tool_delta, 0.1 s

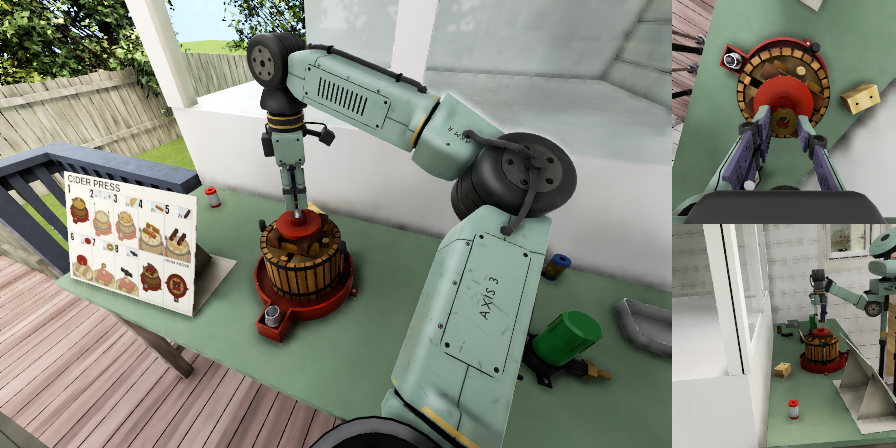R -87 295 446, 0 100 0, -15 0 99, 33. Base. Head 22 40. Camera 1353, 0 64 77, 100 0 0

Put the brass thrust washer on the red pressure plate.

R500500504500500500491 B500500500 E499500
